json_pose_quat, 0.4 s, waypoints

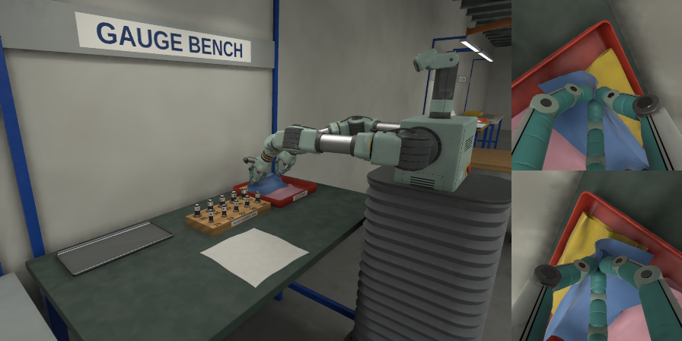R 766 -98 937, 56 0 -83, -83 -1 -56, 4, tips 0 -8 147, 8 7 147, -9 7 147. L 766 106 937, 57 -1 -82, 82 1 57, 5, tips 0 7 146, 10 -7 147, -9 -7 147. Base. Camera -192 1156 1372, 64 -72 -26, -75 -67 0
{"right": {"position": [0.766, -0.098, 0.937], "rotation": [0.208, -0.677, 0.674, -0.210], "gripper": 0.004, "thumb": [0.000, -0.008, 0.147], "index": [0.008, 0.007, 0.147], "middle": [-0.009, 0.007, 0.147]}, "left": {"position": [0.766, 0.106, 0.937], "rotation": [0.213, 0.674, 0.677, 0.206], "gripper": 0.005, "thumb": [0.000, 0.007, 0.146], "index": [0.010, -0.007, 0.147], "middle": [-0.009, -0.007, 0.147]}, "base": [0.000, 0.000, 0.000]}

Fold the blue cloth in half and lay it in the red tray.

{"right": {"position": [0.777, -0.097, 0.922], "rotation": [0.218, -0.674, 0.670, -0.222], "gripper": 0.000, "thumb": [0.000, -0.002, 0.144], "index": [0.009, 0.005, 0.146], "middle": [-0.008, 0.003, 0.147]}, "left": {"position": [0.778, 0.106, 0.922], "rotation": [0.222, 0.671, 0.673, 0.219], "gripper": 0.000, "thumb": [0.000, 0.002, 0.143], "index": [0.009, -0.005, 0.147], "middle": [-0.008, -0.005, 0.147]}, "base": [0.000, 0.000, -0.001]}
